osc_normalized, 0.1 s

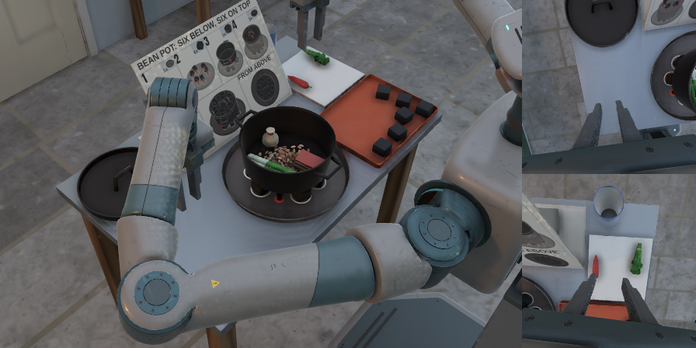R 713 -284 142, -1 1 -100, -8 -100 0, 53. L 513 364 184, 1 0 -100, -1 -100 0, 29. Base. Camera -74 797 1040, 45 -50 -74, -74 -67 0

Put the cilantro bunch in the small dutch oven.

[0.046, -0.107, -0.068, -0.001, 0.000, 0.016, 0.17, 0.000, 0.000, 0.000, 0.000, 0.000, 0.000, 0.54, 0.000, 0.000, 0.000]
